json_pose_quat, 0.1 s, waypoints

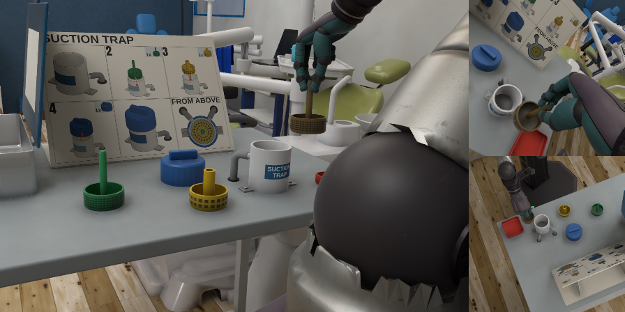R 427 -417 204, 0 0 -100, 97 -25 0, 4, tips 15 37 124, 24 56 126, 6 56 125, -10 41 59, -21 40 54. Camera -52 284 312, 66 -70 -29, -72 -70 5
{"arm": {"position": [0.427, -0.417, 0.204], "rotation": [0.000, -0.790, -0.613, 0.000], "gripper": 0.004, "thumb": [0.015, 0.037, 0.124], "index": [0.024, 0.056, 0.126], "middle": [0.006, 0.056, 0.125], "ring": [-0.010, 0.041, 0.059], "little": [-0.021, 0.040, 0.054]}}

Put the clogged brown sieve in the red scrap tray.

{"arm": {"position": [0.400, -0.447, 0.200], "rotation": [0.000, -0.813, -0.583, 0.001], "gripper": 0.000, "thumb": [0.016, 0.045, 0.122], "index": [0.023, 0.052, 0.124], "middle": [0.006, 0.054, 0.124], "ring": [-0.010, 0.042, 0.058]}}
